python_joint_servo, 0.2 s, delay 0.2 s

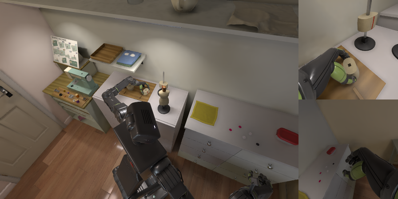R joints 5 48 49 130 53 -94 78, 403 -459 339, 70 42 -58, 51 -86 -1, 27, tips 15 26 124, 21 68 126, 4 68 125, -12 68 121, -28 71 110. L joints -18 71 12 71 113 -50 -21, 404 566 43, 7 -45 -89, -98 -18 1, 66, tips 15 -5 125, 24 -86 125, 6 -88 125, -10 -43 56, -22 -42 51. Torso joints 472. Base. Camera -50 -282 1147, 30 53 -80, 82 -57 -7
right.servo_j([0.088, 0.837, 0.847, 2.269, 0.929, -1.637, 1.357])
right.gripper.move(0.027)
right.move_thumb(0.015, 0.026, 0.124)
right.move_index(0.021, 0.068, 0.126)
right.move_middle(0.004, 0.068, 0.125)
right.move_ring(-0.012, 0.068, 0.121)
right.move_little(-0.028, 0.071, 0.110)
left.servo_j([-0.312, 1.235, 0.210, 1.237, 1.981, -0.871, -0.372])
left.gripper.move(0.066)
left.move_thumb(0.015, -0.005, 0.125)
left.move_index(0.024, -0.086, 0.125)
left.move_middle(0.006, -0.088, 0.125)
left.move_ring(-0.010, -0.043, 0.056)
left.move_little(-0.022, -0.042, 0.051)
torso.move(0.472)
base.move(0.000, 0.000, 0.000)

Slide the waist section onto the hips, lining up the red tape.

right.move_index(0.021, 0.069, 0.126)
left.servo_j([-0.285, 1.223, 0.186, 1.220, 1.975, -0.870, -0.385])
left.gripper.move(0.052)
left.move_thumb(0.017, -0.028, 0.123)
left.move_index(0.023, -0.075, 0.125)
left.move_middle(0.006, -0.077, 0.123)
left.move_ring(-0.011, -0.043, 0.055)
